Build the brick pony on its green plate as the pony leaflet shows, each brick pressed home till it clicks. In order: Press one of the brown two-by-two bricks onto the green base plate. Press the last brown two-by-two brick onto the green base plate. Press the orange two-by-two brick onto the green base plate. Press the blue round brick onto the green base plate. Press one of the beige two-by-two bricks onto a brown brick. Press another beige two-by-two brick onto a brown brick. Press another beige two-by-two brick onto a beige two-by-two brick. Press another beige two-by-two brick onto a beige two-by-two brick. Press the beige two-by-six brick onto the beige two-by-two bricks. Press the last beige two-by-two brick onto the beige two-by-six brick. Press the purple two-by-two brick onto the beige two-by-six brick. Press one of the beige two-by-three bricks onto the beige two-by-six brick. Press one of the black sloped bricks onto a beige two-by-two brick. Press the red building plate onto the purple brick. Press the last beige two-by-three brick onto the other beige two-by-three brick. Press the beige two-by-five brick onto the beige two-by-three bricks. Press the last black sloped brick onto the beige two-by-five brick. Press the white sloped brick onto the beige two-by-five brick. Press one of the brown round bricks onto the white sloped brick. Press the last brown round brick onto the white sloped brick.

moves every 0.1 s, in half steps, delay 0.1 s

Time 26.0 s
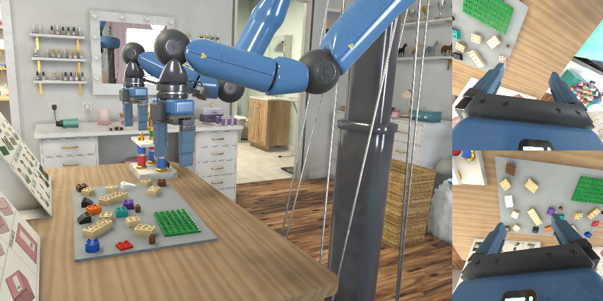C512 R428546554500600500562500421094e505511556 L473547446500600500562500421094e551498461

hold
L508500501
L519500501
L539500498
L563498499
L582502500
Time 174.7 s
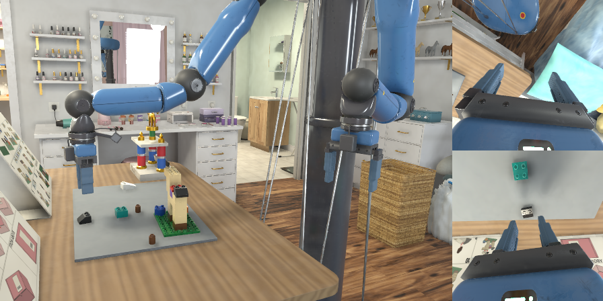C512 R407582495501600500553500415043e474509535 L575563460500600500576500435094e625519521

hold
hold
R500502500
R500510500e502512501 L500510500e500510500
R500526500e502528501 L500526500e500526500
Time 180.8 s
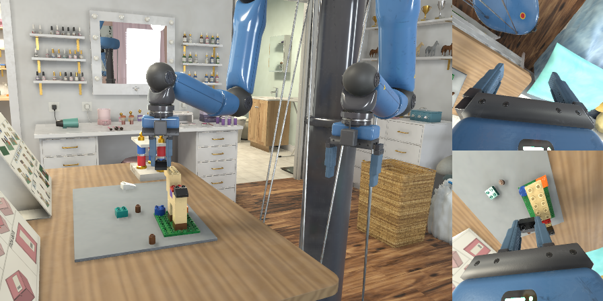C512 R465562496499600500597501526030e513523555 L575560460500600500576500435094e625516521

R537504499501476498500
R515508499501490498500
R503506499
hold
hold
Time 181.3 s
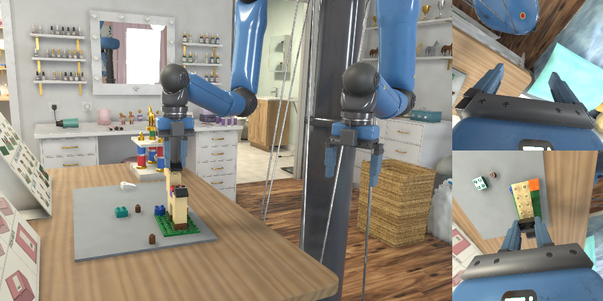C512 R468563496500600500594500533030e515523557 L575560460500600500576500435094e625516521

hold
hold
hold
hold
R499506502500498500500
R499510502
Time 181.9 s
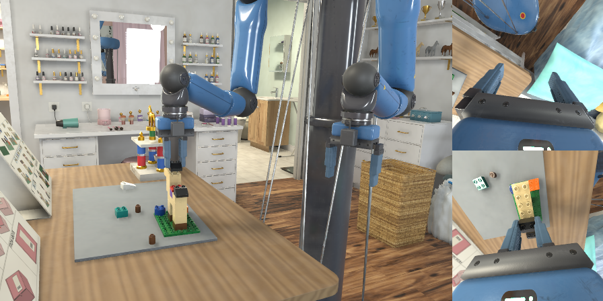C512 R468563496500600500594500533030e515523557 L575560460500600500576500435094e625516521

R502510501
R500508500
R500504500
R500504500
R500508500
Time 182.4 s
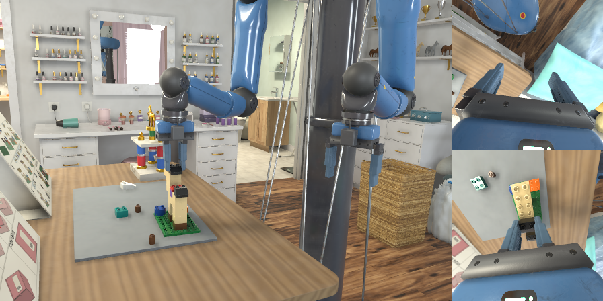C512 R468565496500600500594500534030e516523558 L575560460500600500576500435094e625516521

R500510500
R500514500
R500514500
R500514500
hold
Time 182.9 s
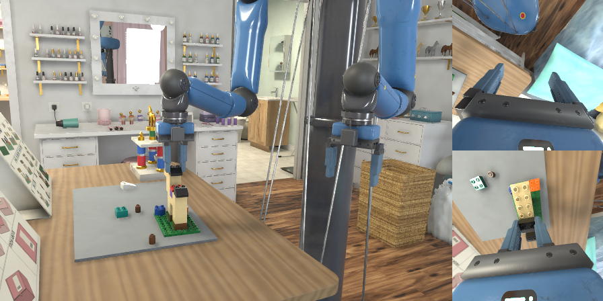C512 R468566496500600500594500534030e515523557 L576560461500600500576500435094e625516521

hold
R500508500
R500502500500500500513
hold
R500500500
hold
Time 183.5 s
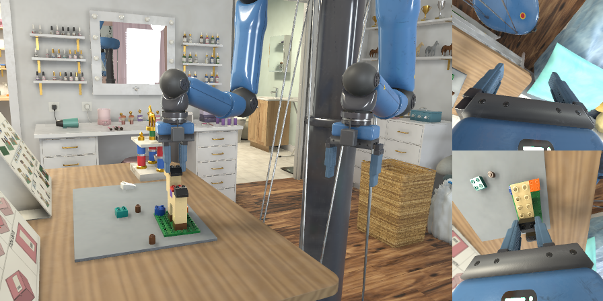C512 R468566496500600501594499534043e516523558 L575560460500600500576500435094e625516521

R500496500
R500484500
R499470502
R495466509500504500500
R486472518500510500500
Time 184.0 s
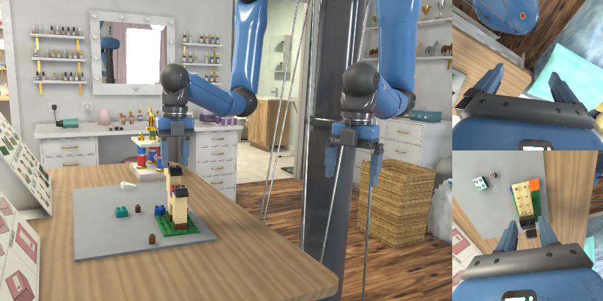C512 R467560497500600500595500531043e515523557 L575560460500600500576500435094e625516521

R470486544500524500500
R453500570500536500500
R441514584500544500500
R437524591500548500500
R435534595500548500500
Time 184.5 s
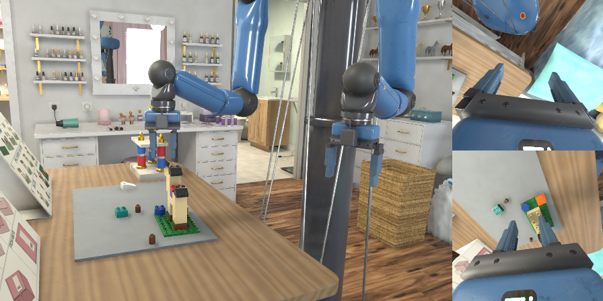C512 R453563518501600499600499494043e517523561 L575560461500600500576500435094e625516521

R436540593502548501500
R436546593502548501500
R433550594501548503500
R434554592501550503500
R433554594502550501500
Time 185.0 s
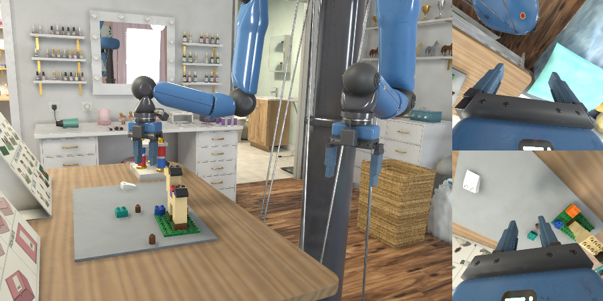C512 R437575541500600499589499454043e513523562 L575560460500600500576500435094e625516521

R435554595502548501500
R436552593502548501500
R438548587502546501500
R443544579502542501500
R457538561502532501500
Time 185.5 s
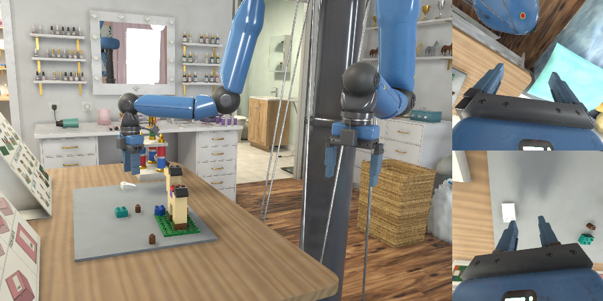C512 R420589566501600499560499420043e499521564 L575560460500600500576500435094e625516521

R471530540502520501500
R486520520501510503500
R495512509501504503500
hold
hold
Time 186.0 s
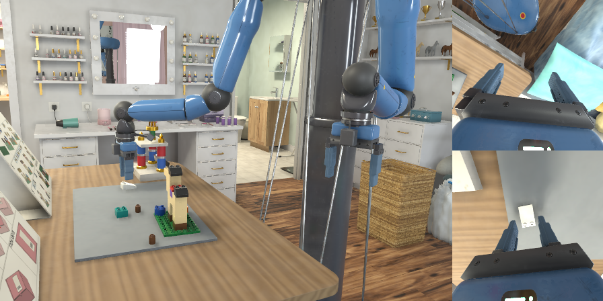C512 R416594572500600500552500415043e494520565 L575560460500600500576500435094e625516521

hold
hold
R500508500
R500516500
R500524500
R500530500
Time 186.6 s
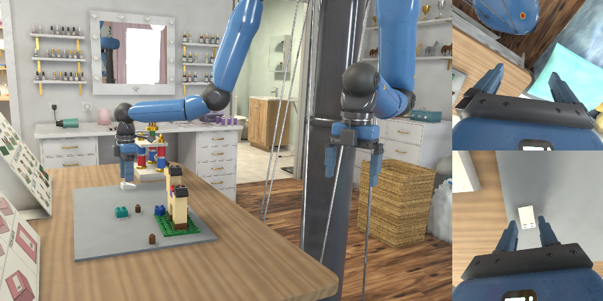C512 R416596571500600500552500415043e493519565 L575560460500600500576500435094e625516521

R500526500
R500516500500498500460
R500508500500498500460
R500502500500500500460
R500498500500502500465
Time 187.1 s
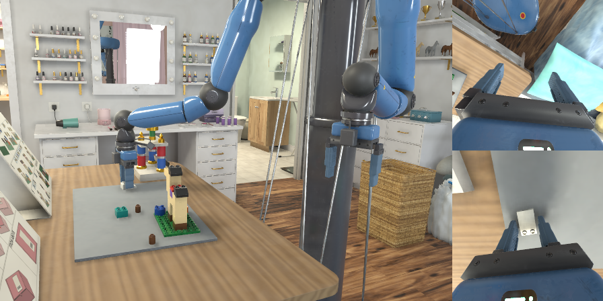C512 R416602571500600500553500415031e492519566 L575560460500600500576500435094e625516521

hold
hold
R500498500
R501486498
R504470495500496500500
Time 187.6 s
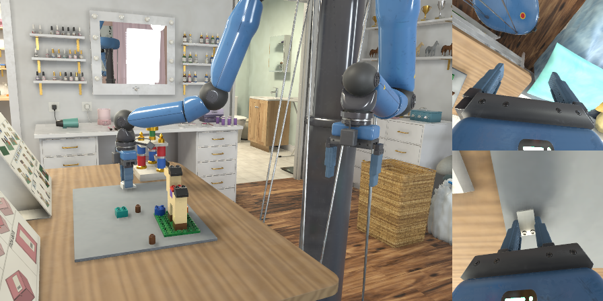C512 R416600571500600500552500415030e492519565 L575560460500600500576500435094e625516521

R515458482500488500500
R527450463500478500500
R546446438500466500500
R560444418500454500500
R568442408501448498500
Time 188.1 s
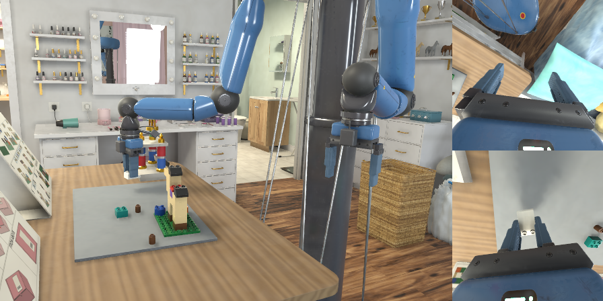C512 R425586558499600500573501431030e505522563 L575560460500600500576500435094e625516521

R569440407499448497500
R568442408498448499500
R568444408498446499500
R568446408499446497500
R566450408499446497500
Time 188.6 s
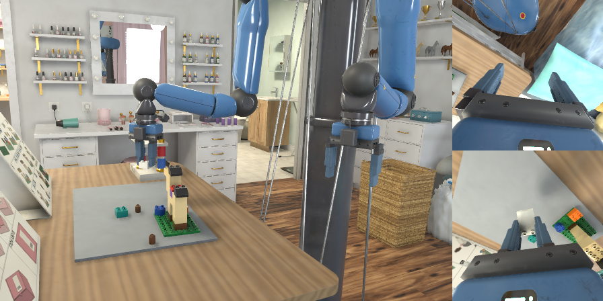C512 R444570533499600500597501475030e517523562 L575560460500600500576500435094e625516521

R569456407499446497500
R568460408498448499500
R564466413498450499500
R557474419501454498500
R544482438501466498500
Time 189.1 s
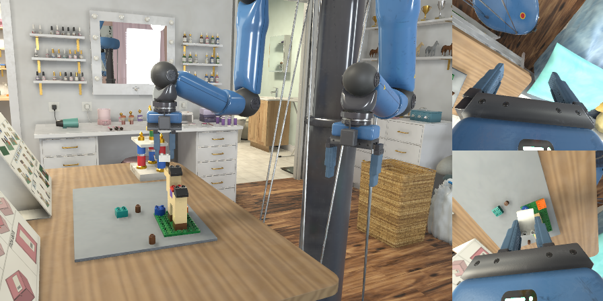C512 R461560509499600501597500523030e517523561 L575560460500600500576500435094e625516521

R529488460498478499500
R514492480498488499500
R505496491
hold
hold
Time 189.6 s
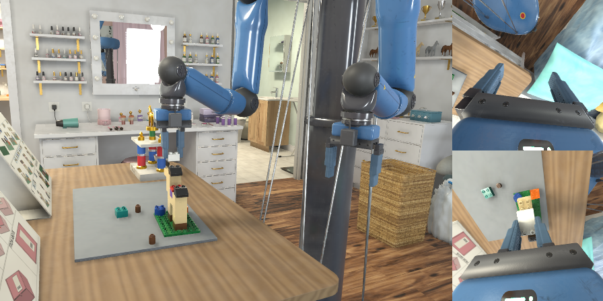C512 R466558503500600500594500533030e517523560 L575560460500600500576500435094e625516521

R500500500500498500500
hold
hold
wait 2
R500506500
R500514500
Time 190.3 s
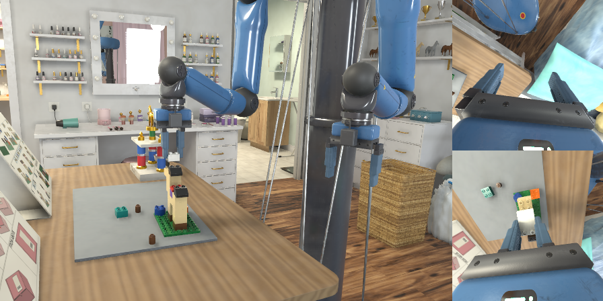C512 R466559503500600500594500534030e517523560 L575560460500600500576500435094e625516521

R500520500
R500522500
R500520500
R501516498
R501512498
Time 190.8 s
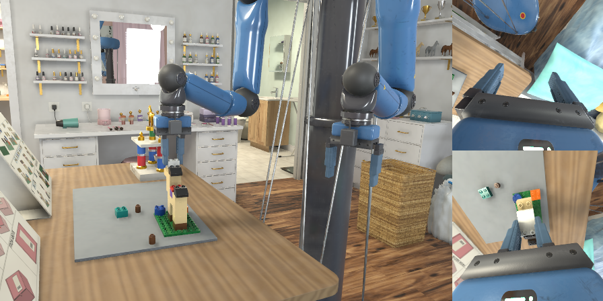C512 R465564503500600500594500534030e517523561 L575560460500600500576500435094e625516521

R501508498
R500506500
R500504500
R500508500
R500516500
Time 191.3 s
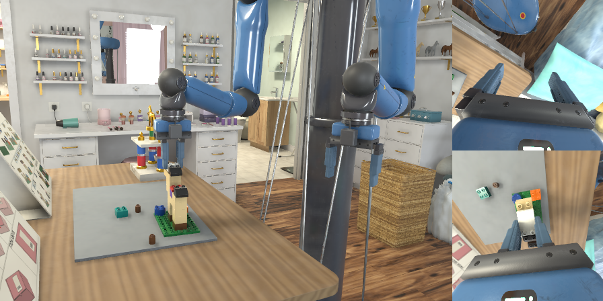C512 R466566503500600500594500534030e518523561 L575560460500600500576500435094e625516521

R500522500
R500528500
R500526500
hold
hold
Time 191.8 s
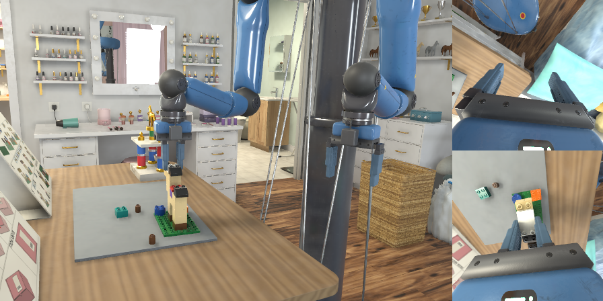C512 R466567503499600500594501534030e518523561 L576560461500600500576500435094e625516521

R499514502
R500504500501500498513
R500500500
hold
hold
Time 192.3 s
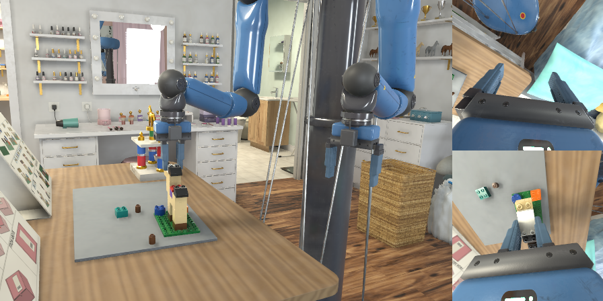C512 R465566503500600500594500534030e518524561 L575560460500600500576500435094e625516521

hold
hold
R501498498
R504482491
R508466475500500500484
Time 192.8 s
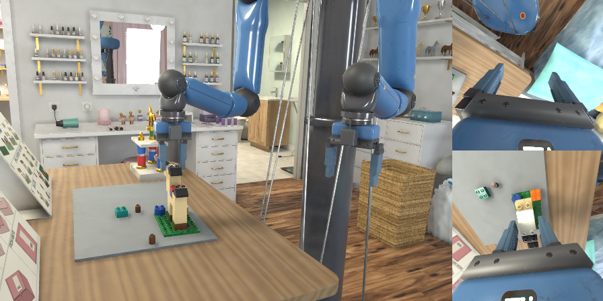C512 R466566502500600500594500534043e517523560 L575560460500600500576500435094e625516521

R517462446
R521466418500502500500
R511486406
R497508404
R478532408498502499500
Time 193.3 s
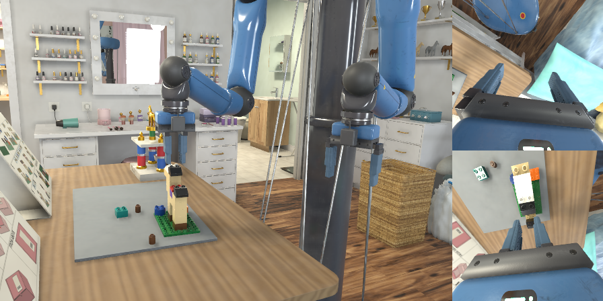C512 R469559483500600500594500533027e509521546 L575560460500600500576500435094e625516521

R463552415
R459570430498502499500
R460584448
R471590469499502502500
R486588486
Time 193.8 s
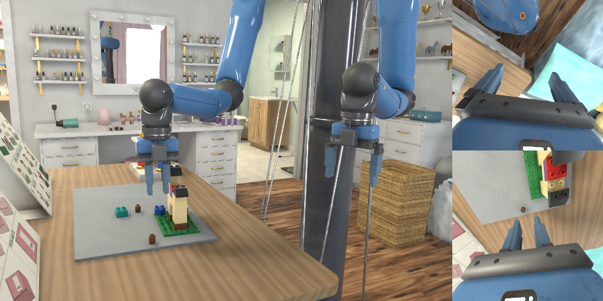C512 R459580463501600501595499531027e500515531 L575560460500600500576500435094e625516521

R495578496
R497562501
R499538504
R499516502
hold
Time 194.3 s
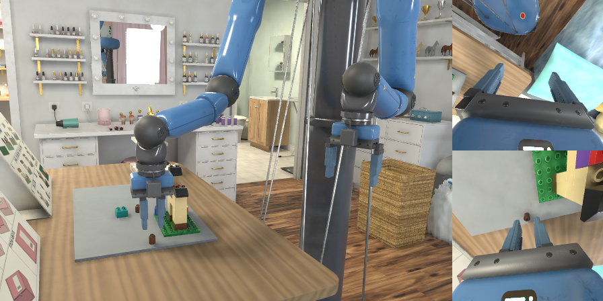C512 R458594463500600500595500531027e499514528 L575560460500600500576500435094e625516521

hold
hold
R499508502500502500500
R499516502500504500500
R497526501
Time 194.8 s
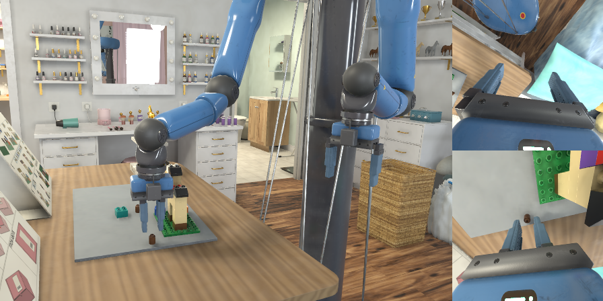C512 R458596463500600500596500529027e498514528 L575560460500600500576500435094e625516521

R499532502500502500500
R499526502
R500516500500500500473
hold
R502502501
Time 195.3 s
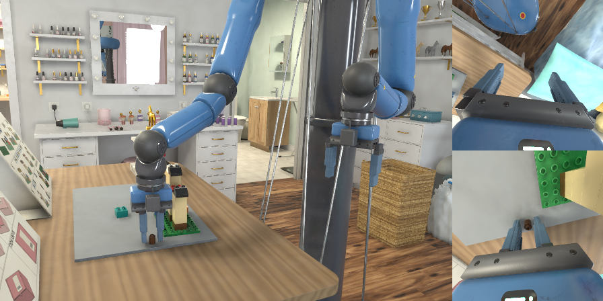C512 R458601463500600500596500528027e497512526 L575560460500600500576500435094e625516521

hold
hold
hold
R500496500
R499482504
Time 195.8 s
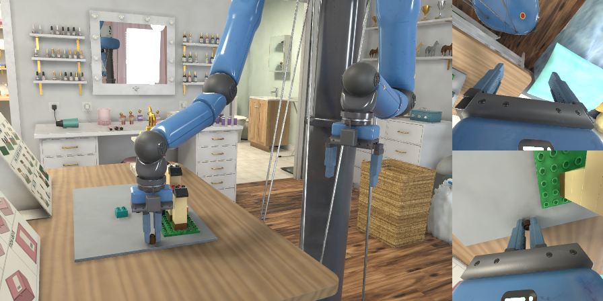C512 R458601463500600500596500528014e497512526 L575560460500600500576500435094e625516521

R496462509
R488436530
R482412553500498500500
R481398572500496500500
R485392582
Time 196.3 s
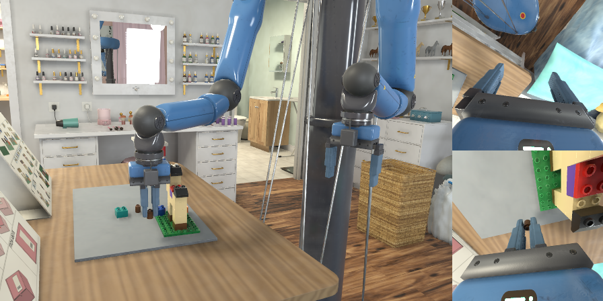C512 R454579476500600499595501530014e502518538 L575560460500600500576500435094e625516521

R501394584501496498500
R518400580
R534422573503496499500
R543450566
R538476551502498501500
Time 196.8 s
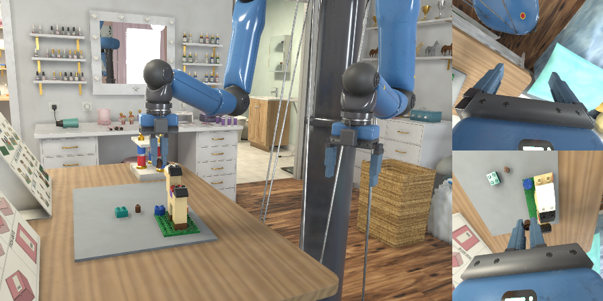C512 R461558495500600499594500533014e511522553 L575560460500600500576500435094e625516521

R527496534
R515504517501498498500
R506504507
hold
hold
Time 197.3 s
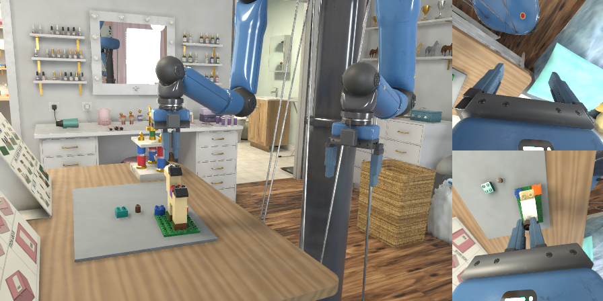C512 R465558500500600500594500534014e515523557 L575560460500600500576500435094e625516521

hold
hold
R500500500
hold
hold
R499504502
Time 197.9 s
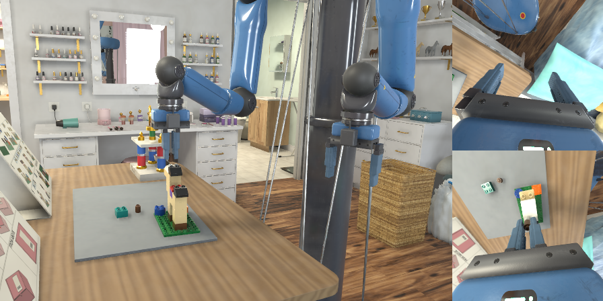C512 R465558500500600500594500534014e514523557 L575560460500600500576500435094e625516521

R499510502500502500500
R499510502
R500506500
R500504500
R500504500
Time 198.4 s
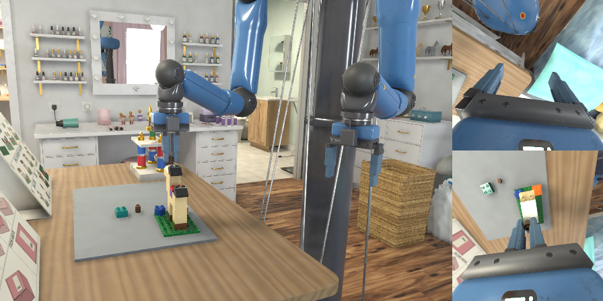C512 R465560500500600500594500533014e515523558 L575560460500600500576500435094e625516521

R500508500
R500510500
R500512500
R500512500
hold
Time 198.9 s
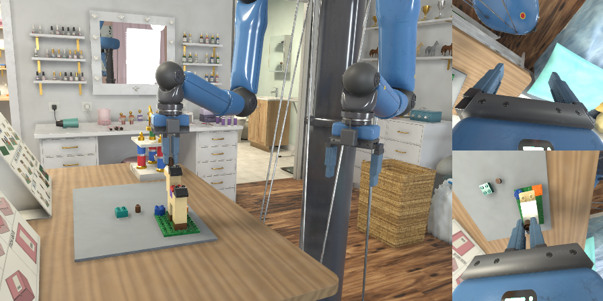C512 R464562500500600500594500533014e515523558 L576560461500600500576500435094e625516521

hold
hold
R500506500
R500502500500500500513
hold
R500500500
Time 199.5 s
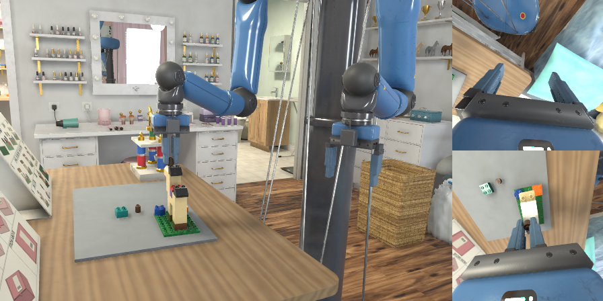C512 R464562500500600500594500533025e515523558 L575560460500600500576500435094e625516521

hold
hold
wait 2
L500498500
R500498500
hold
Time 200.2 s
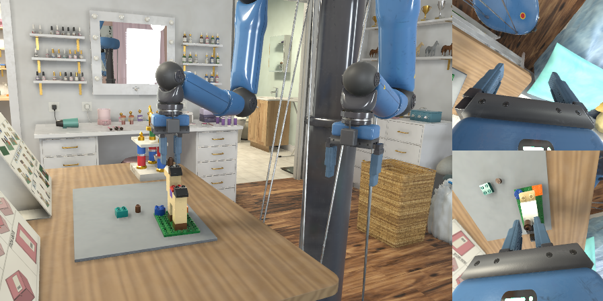C512 R464561500500600500594500533027e515523558 L575560460500600500576500435094e625516521

hold
hold
R500494500
R500486500
R500480500
R500478500
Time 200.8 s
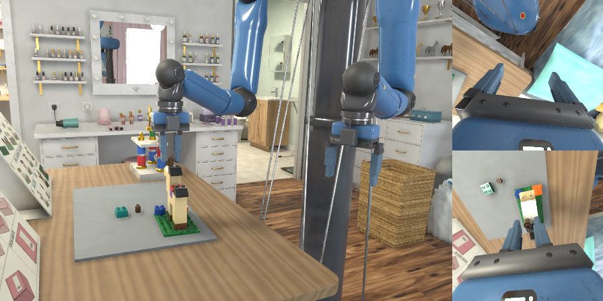C512 R464558500500600500594500533027e515523557 L575560460500600500576500435094e625516521

R500482500
R500490500
hold
hold
hold
B500500496
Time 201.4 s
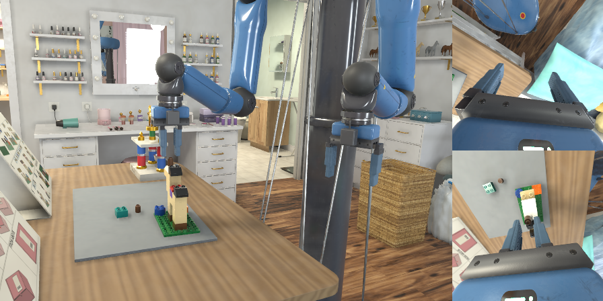C512 R464556500500600500594500533027e514523557 L575560460500600500576500435094e625516521

B500500483
B499500466
B499501451
B499501442
B499501438
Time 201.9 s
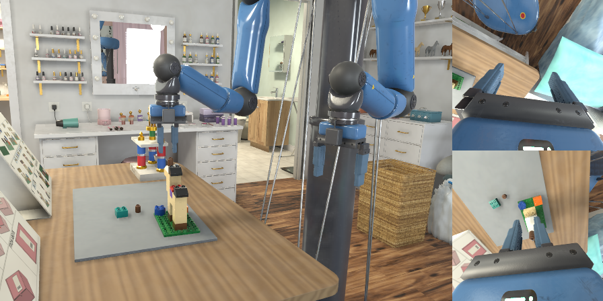C512 R460556516500600500598500520027e517523565 L564560461500600500566500425094e621516514

B499501439
B500501447
B500501460
R500498500 B499501476
hold
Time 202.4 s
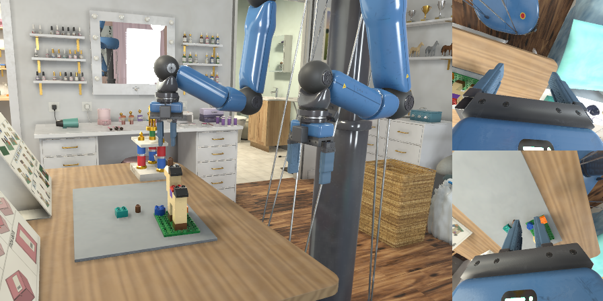C512 R457556536500600500600500502027e522523575 L550560464500600500552500415094e616516506

hold
hold
hold
hold
R493518495
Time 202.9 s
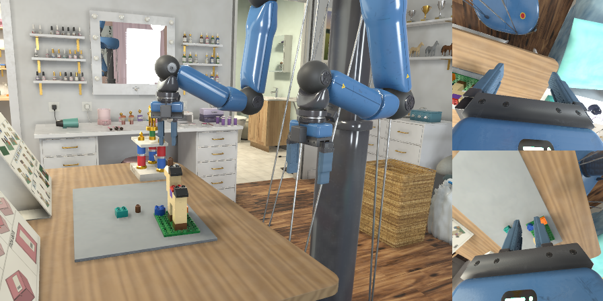C512 R457556536500600500600500502027e522523575 L550560464500600500552500415094e616516506

R488536487500502500500
R476554469500504500500
R462566455500504500500
R453574445500504500500
R450580442500506500500
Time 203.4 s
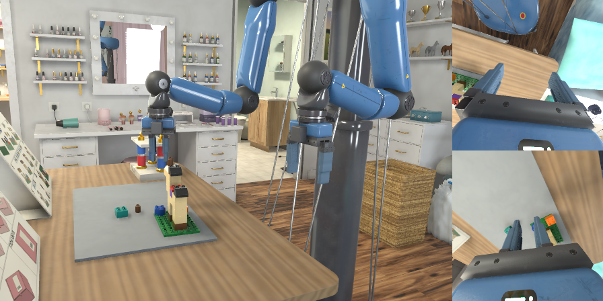C512 R449572527500600500600500499027e515522570 L550560464500600500552500415094e616516506

R453580445499506502500
R457576451499504502500
R469566464
R479552477497502501500
R488534487
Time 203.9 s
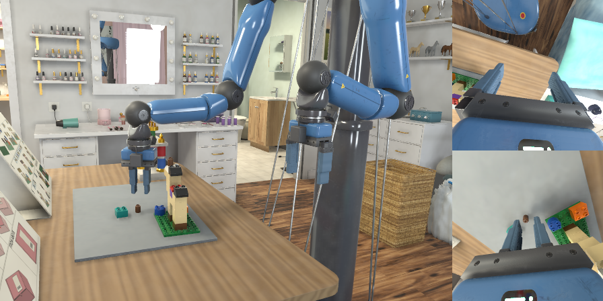C512 R439592516501600500600499495027e503517560 L550560464500600500552500415094e616516506

R496516494
hold
hold
hold
hold
hold
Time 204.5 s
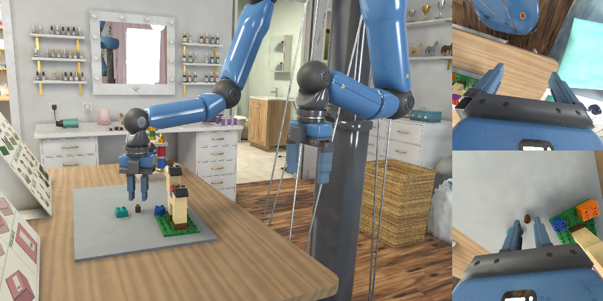C512 R438594515500600499600500495027e502517560 L550560464500600500552500415094e616516506

R500500500
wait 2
R500500500500494500500
R499504502502488501500
R497510501502488501500
R497514501500490500500
R499522502
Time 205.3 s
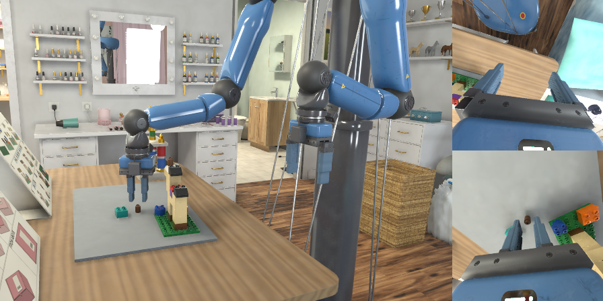C512 R438596515500600500600500504027e501516559 L550560464500600500552500415094e616516506

R500528500500498500500
R500524500
R500516500500500500473
hold
hold
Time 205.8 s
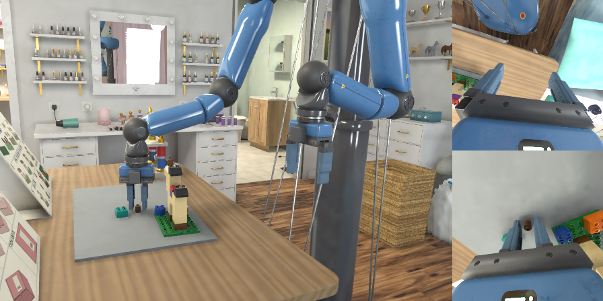C512 R438601515500600500600500504027e500516558 L550560464500600500552500415094e616516506

hold
hold
hold
R500498500
R500482500
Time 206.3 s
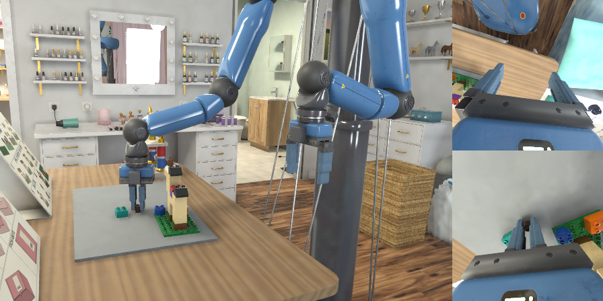C512 R438601515500600500600500504014e500516558 L550560464500600500552500415094e616516506

R502462501
R505434498500506500500
R513406494500514500500
R531388486500536500500
R550380477501558498500
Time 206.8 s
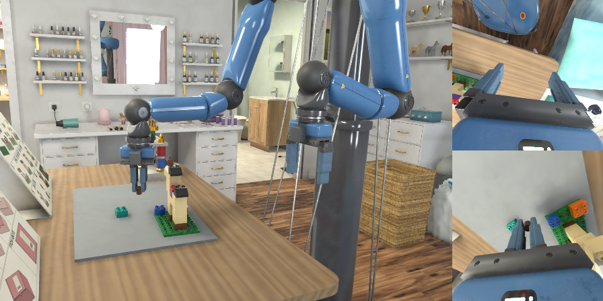C512 R443577513499600500599501484014e506518561 L550560464500600500552500415094e616516506

R562382473501570498500
R567394470501576498500
R567420470501578498500
R565446470501578498500
R563474471501574498500
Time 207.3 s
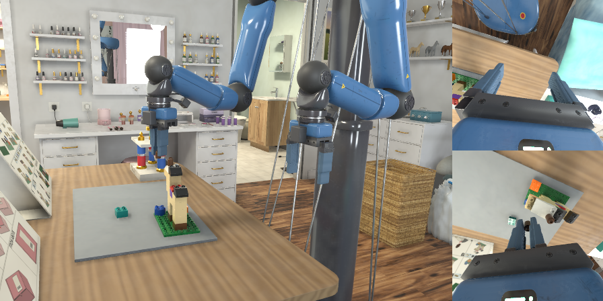C512 R461555505500600500564500423014e512520561 L550560464500600500552500415094e616516506

R558492473500566500500
R544500481500550500500
R528500488498534499500
R516502493498518499500
R505502498500506500500
